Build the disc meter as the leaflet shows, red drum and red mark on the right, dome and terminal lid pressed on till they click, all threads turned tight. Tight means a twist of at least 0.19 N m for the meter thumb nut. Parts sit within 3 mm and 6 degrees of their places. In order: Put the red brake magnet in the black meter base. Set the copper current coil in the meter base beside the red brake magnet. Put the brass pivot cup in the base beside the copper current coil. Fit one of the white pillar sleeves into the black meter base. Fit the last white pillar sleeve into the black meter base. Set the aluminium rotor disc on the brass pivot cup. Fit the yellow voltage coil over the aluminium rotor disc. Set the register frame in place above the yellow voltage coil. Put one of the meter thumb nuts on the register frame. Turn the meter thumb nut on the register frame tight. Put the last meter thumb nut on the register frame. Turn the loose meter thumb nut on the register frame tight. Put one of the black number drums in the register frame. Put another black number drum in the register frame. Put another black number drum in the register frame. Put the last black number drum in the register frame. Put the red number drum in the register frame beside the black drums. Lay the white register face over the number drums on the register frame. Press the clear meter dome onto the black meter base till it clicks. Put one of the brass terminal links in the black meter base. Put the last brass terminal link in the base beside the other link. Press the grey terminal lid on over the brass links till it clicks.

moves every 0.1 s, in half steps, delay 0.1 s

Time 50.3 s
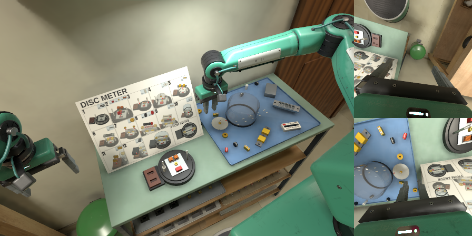C550 R521659395499600500409499459025e612590398 L410626306502600500413501452110e404597217

R578498583
R577498582
R575498580e556504491
R577498582
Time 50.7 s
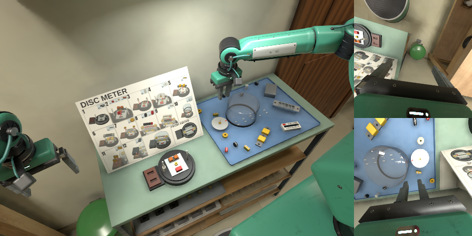C550 R536659413499600500409499459025e627593397 L410626306502600500413501452110e404597217

R575496583500502500500
R575498583
R575498583
R575500583
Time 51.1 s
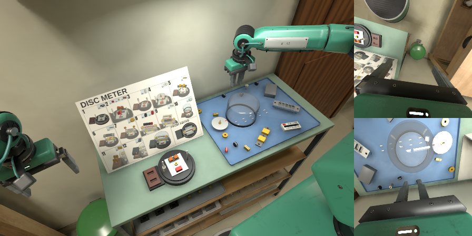C550 R553659431499600500409499459025e638595395 L410626306501600500413501452110e404597217

R575508580e523508493
R571520576e513508497
R557548562
R541574544
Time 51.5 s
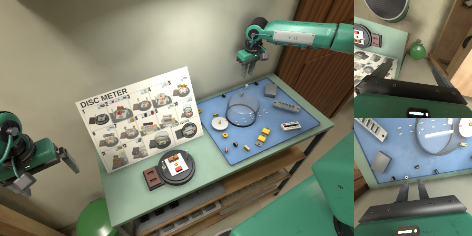C550 R568662448499600500409499459025e644597394 L410626306501600500413501452110e404597217

R523572523
R509552508
R503528500
R500510497
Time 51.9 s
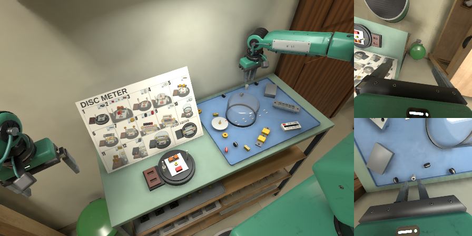C550 R572676453499600500409499459025e644603394 L410626306501600500413501452110e404597217

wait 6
R500498497
hold
hold
hold
